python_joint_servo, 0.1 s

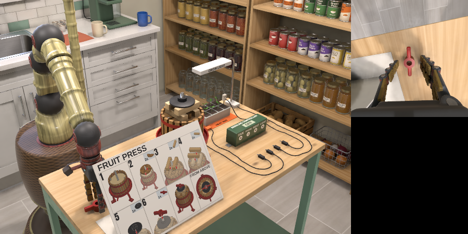R joints 12 14 28 83 0 54 -92, 618 -124 34, 0 0 -100, -98 18 0, 67. Torso joints 13. Base. Camera 1558 -581 948, -65 57 -50, 66 75 -1
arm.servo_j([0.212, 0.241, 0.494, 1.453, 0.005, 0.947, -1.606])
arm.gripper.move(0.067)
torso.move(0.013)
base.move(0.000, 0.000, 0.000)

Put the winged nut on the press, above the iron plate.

arm.servo_j([0.209, 0.241, 0.505, 1.462, -0.002, 0.918, -1.599])
arm.gripper.move(0.031)
